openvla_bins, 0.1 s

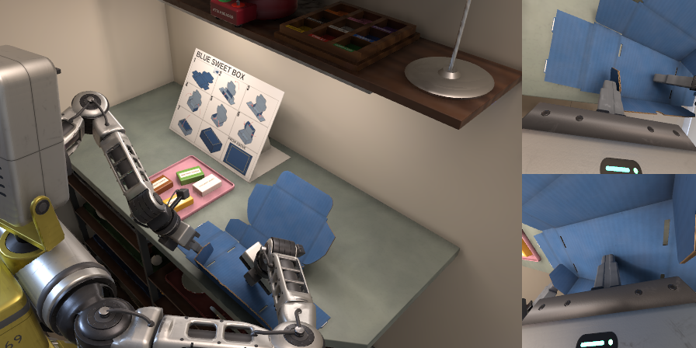R -24 262 1211, -31 45 84, 62 76 -18, 0. L -159 192 1242, 48 57 67, 68 24 -69, 0. Base. Camera 983, 0 -78 -63

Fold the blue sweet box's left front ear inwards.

128 128 128 128 128 128 1 134 132 124 124 129 127 1 128 128 128
